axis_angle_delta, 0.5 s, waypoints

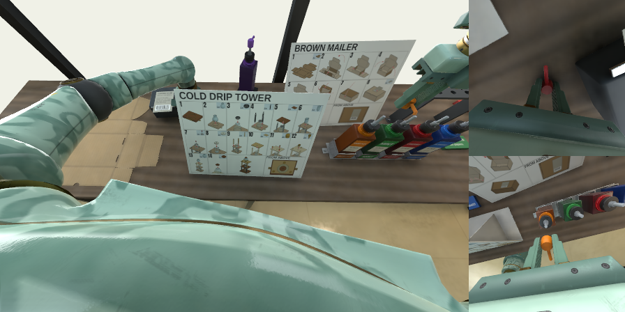R 494 -337 279, -1 0 -100, 16 -99 0, 21. L 559 294 12, 0 0 -100, 44 90 0, 21. Base. Camera 121 14 567, 42 10 -90, 22 -97 0

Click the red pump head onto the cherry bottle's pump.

right position: 0.9 0.2 -3.8; rotation: -0.35 -0.39 0.85 1.0; gripper: 1.1
left position: 0.0 0.0 -0.2; rotation: -0.06 -0.88 0.47 0.1; gripper: 1.1
base: 0.0 0.0 0.0
